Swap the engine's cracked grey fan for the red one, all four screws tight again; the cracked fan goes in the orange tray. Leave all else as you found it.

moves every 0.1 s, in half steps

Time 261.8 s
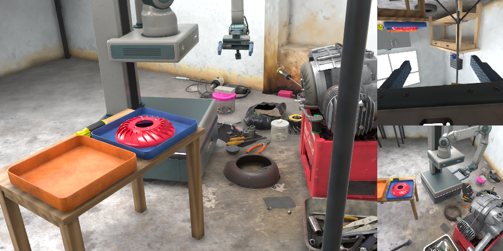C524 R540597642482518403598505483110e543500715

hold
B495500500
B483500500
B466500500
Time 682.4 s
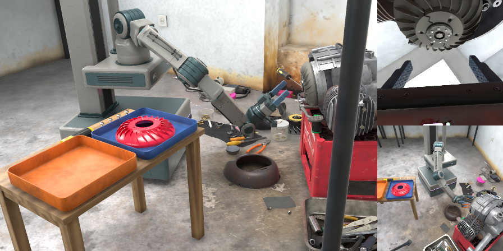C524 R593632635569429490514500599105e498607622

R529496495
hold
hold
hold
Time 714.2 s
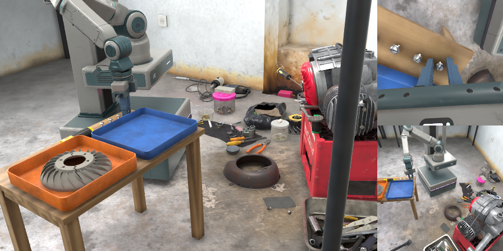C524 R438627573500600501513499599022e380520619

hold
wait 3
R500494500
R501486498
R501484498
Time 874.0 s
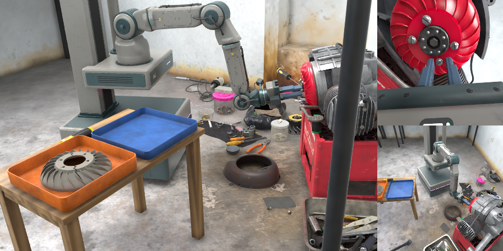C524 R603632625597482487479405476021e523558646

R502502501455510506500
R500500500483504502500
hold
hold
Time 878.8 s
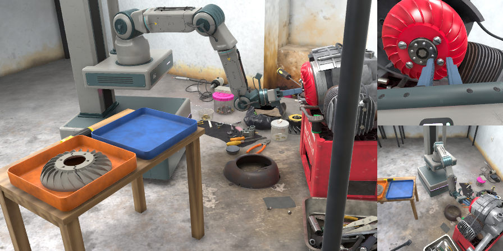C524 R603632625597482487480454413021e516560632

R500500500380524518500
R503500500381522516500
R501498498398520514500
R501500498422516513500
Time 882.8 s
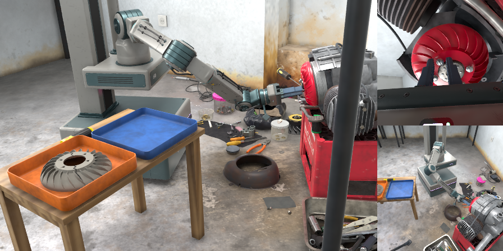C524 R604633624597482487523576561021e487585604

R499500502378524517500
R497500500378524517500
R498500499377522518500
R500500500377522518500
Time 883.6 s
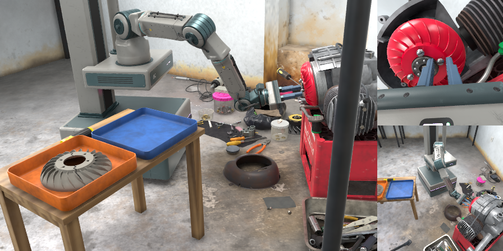C524 R603632625597481487497548412021e505566618

R500500500378524520500
R500500500380524518500
R500500500378522517500
R500500500377522518500
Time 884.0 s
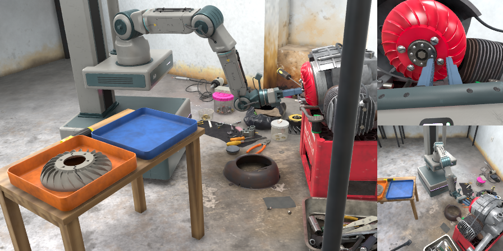C524 R603632625597482487481465408021e513561629

R500500500377524518500
R502500501378524517500
R501502498382522518500
R501498498399520516500e524498554
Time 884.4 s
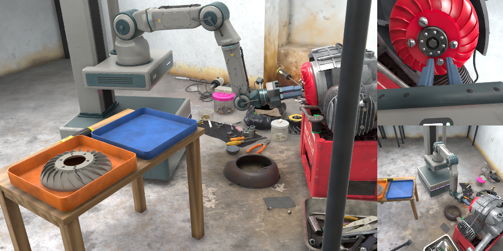C524 R604632625597482487479407469021e521559643

R501498498422516513500
R500502500455510506500
hold
R500502500497500500500
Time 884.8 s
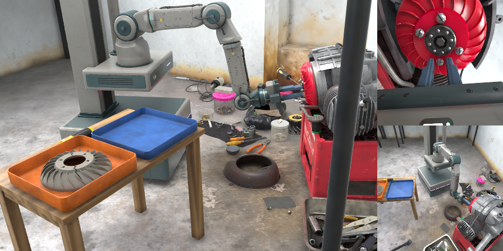C524 R604632625597481486481402497021e523559649

hold
hold
R500502500551492494488
R500502500598484485500
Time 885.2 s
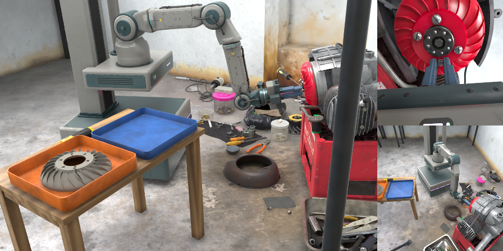C524 R604632625597482486479405476012e523559647

R500500497623478482500
R500500500626478481497
R500500500628478483497
R500500500628478483497
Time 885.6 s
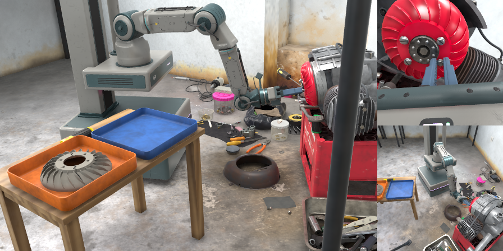C524 R604632625597482486479461410011e516560633

R500502500626476481500
R500502500626476481500
R500502500625478483500
R500502500625478483500
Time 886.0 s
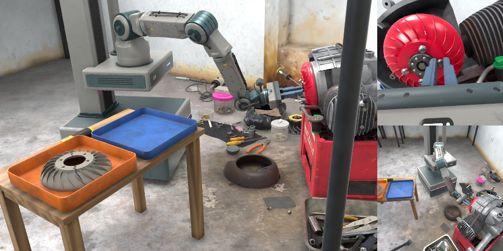C524 R604632624597482486495545411011e508564620

R500502500625478483500
R502500501625478483500
R502500501625476483500e448552452
R502500501624476480500
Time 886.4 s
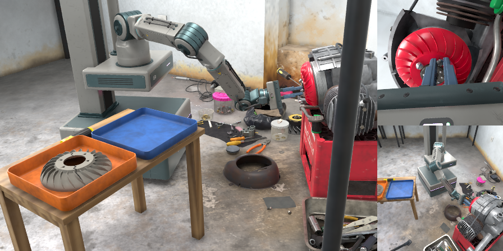C524 R604633624597482486512594467011e498572610

R502500501623478482500
R502500501625478483500
R502498501625476483500
R502498501624476480500
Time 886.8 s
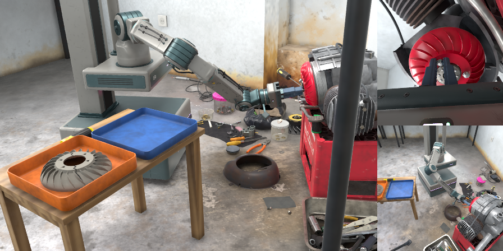C524 R604633624597483486522576561011e488583604

R500498500623478482500
R500498500620478482500
R501498498603482484500
R501496498580486489500
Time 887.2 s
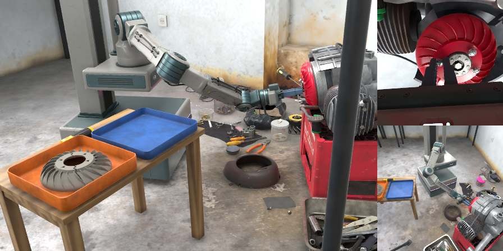C524 R604633624597482486516508598011e480595602

R501496498546492493500
hold
hold
hold
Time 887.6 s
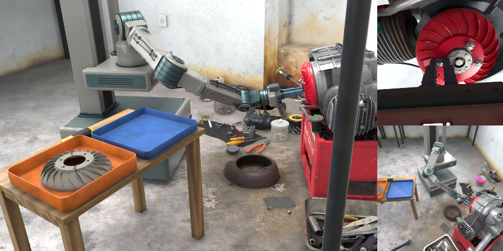C524 R604633624597482486513494599011e478598601

R501496498498500499509
hold
R500502500
hold
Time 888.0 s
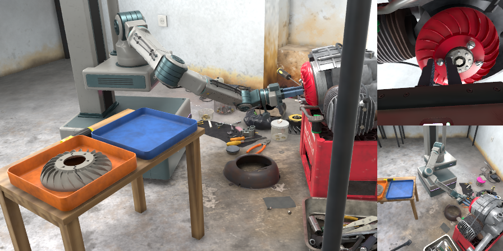C524 R604633624597482486513495599020e478597601

R497502500
R494500501
R489502501
R485504503
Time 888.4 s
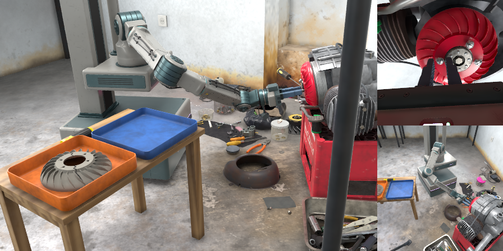C524 R603633624597482486513495599020e477598601

R482504504
R480504502
R484502501
R492502501
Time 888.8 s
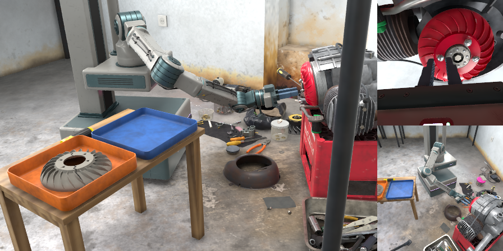C524 R599634625597482486513495599020e475598600

hold
hold
hold
R475504503502502501517
R445506503503504502500
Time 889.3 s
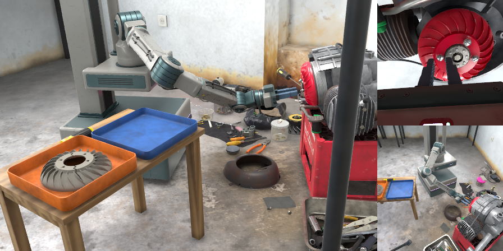C524 R598634625597482486514495599022e474598599

R411502491507508511500
R394494473512512517500
R382480456514516524500
R382474444516520528500
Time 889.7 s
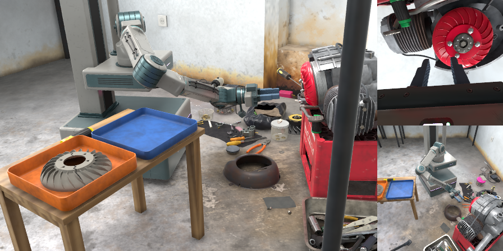C524 R578633621597494477522489597037e457593592

R385466433517522531500
R388462429517524531500e406390475
R390458423515526529500e413380485
R393456419515528527500
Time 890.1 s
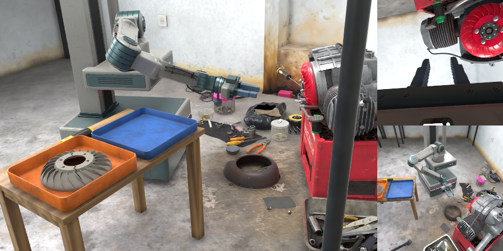C524 R555626606591517462540485591037e437572586

R394456415514530524500
R394456415513532523500e424378520
R391456415512536520500
R391456415514538518500
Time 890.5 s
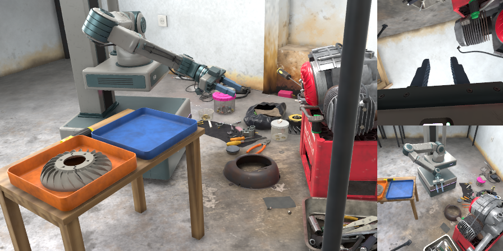C524 R534617590577534447560485578037e421549589

R387456414513542515500
R384460418513544513500
R380464422513546510500
R377466427514548508500
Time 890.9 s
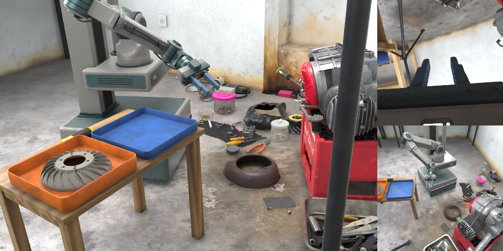C524 R511609573556546431582485556037e408530599

R373470429512548507500
R369474434514550505500
R367480437514552505500
R366482444514554505500
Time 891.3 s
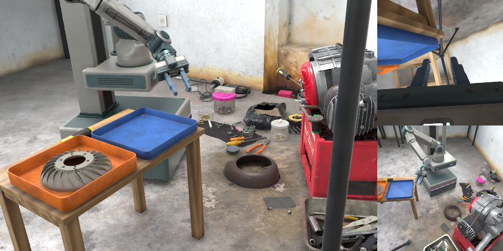C524 R484604560528555421596485524037e399517610

R364486447515554504500
R360488449515554504500e480460545
R358492451516554505500e483470538
R360496452515554507500e488478529
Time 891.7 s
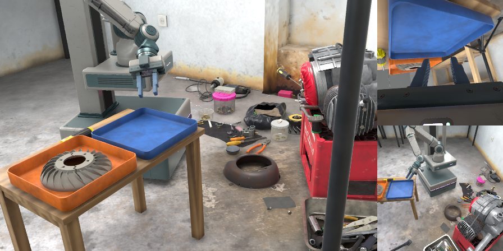C524 R457602550497563423598487486037e394508620

R362498453514552505500e493486522
R364500453512550507500e493494512
R372504453512544507500e493506499
R386514454511538509500e491518485
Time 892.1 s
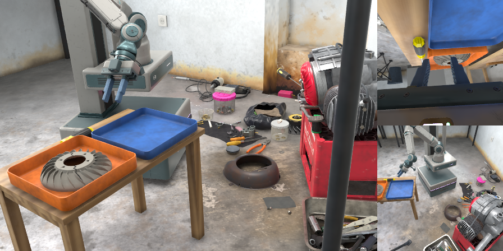C524 R430602540470569435588494453037e393507623

R411530464509532507500e494532472
R440546473505524506500
R470552487502512504500
R489546494
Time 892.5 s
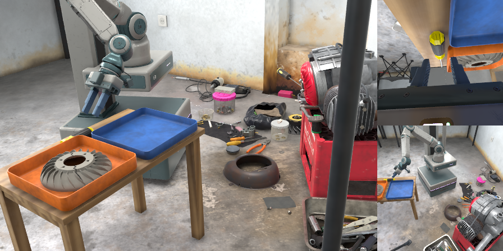C524 R416610535457571444579500439037e391514617

R500528500
R502510501500500500500
R502500501
hold
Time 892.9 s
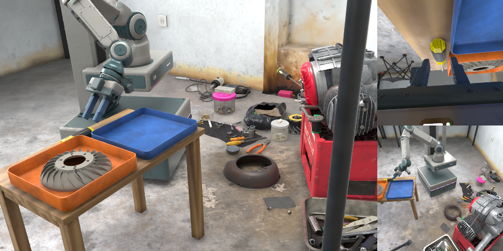C524 R416613535456571444579500438037e391516615

hold
R487502485
R473502469
R463504459e485520493
R467506461
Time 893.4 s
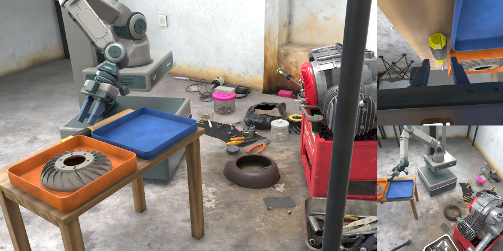C524 R412614530456571445579500438037e390518614

R474516472
R487522485
R495516494
R498506499
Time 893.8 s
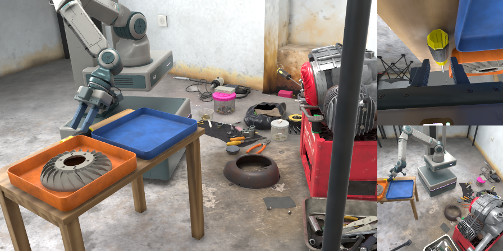C524 R408617526456571445579500438037e389522612

hold
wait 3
R502504501
R502508501500502500500
R502512501
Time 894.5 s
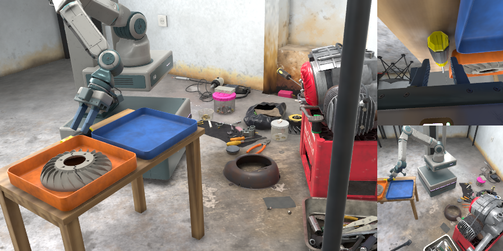C524 R408618526456571445579500438037e389522612

R500512500
R497512500
R496510502
R494506505
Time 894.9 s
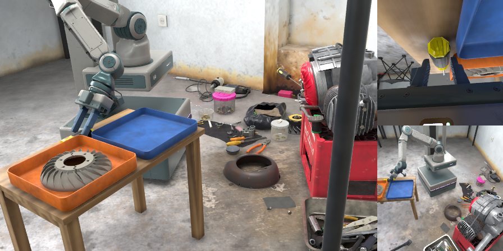C524 R408620526456571445578500438037e388524611

R491506508
R501502498
hold
hold
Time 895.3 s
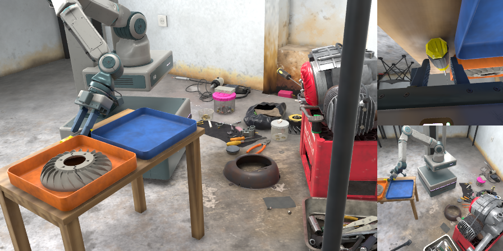C524 R408621526456571445578500438037e389524611

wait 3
R499502502
R497502500500498500500
R493502502
R491502505
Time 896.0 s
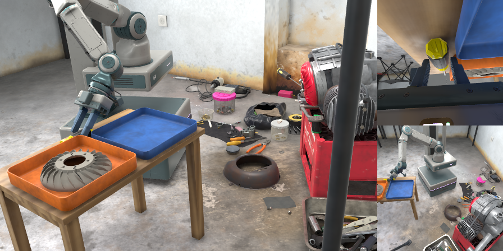C524 R407621526457571444579500438037e388524611

R489502507
R491502508
R492502507
R496502505
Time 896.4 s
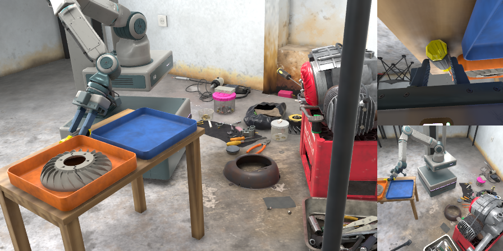C524 R406621528457571444579500438037e387523613

R500502503
R505502504
R508502503
R509502505
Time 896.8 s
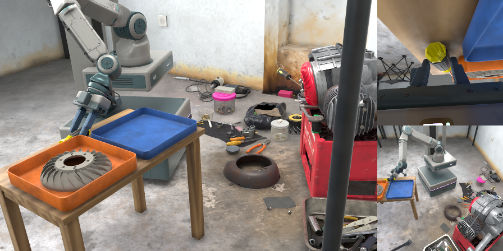C524 R406622528457571444579500438037e387523612

R509502507
R508504509
R508504509
R507504511
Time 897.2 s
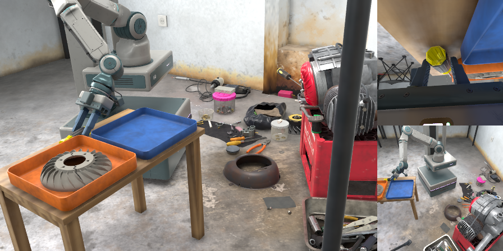C524 R408623530456571444579500438037e388523612

R508502509
R508504509
R507508508
R505510506
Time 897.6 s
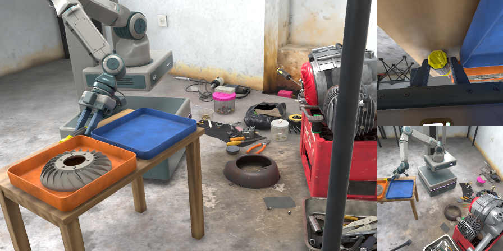C524 R409623532456571444579500438037e388523612

R502510504
R502508501
R500510500
R500510500
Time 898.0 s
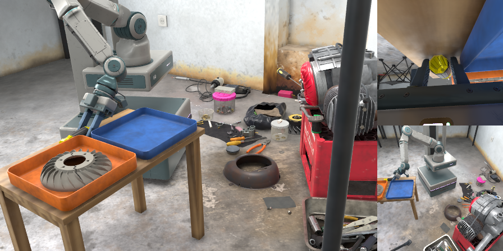C524 R410625532456571444579500438037e388524611

R499512502
R500500500
hold
hold
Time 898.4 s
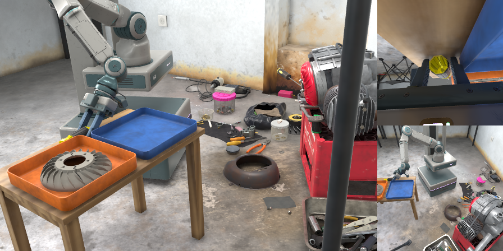C524 R410625532456571444579500438037e389524611

hold
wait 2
R500500500500500500495
hold
R500498500
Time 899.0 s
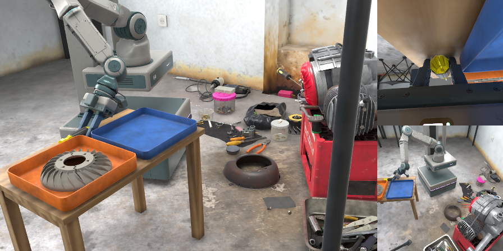C524 R410625532456571444579500438032e388524611

R500498500500500500495
hold
hold
R500474500
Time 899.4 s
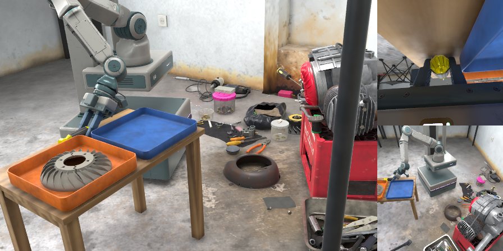C524 R410625532456571444579500438031e388524611

R503446502499498502495
R518420516497492500500
R539422535496480499500e502434552
R567442557491454498500e485440565
